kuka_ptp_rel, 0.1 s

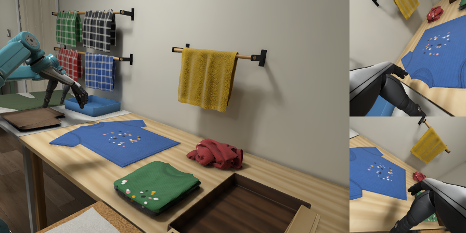R joints 123 62 -68 125 -98 97 -119, 507 -252 226, 0 0 -100, 100 0 0, 96, tips 15 -12 123, 21 106 124, 4 106 125. L joints 105 47 -69 126 62 -97 72, 542 173 132, 0 0 -100, -100 0 0, 96, tips 15 12 123, 21 -106 124, 4 -106 125. Torso joints 116. Base. Camera 538 -1168 462, 39 88 -28, 92 -38 8

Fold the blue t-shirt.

R: PTP_REL {A1 0.09, A2 -0.07, A3 0.04, A4 0.09, A5 0.05, A6 0.11, A7 0.13}
L: PTP_REL {A1 0.00, A2 0.13, A3 0.06, A4 0.14, A5 0.05, A6 0.01, A7 0.02}
SET_base({forward 2.1, left -14.3, turn_left 1.04})
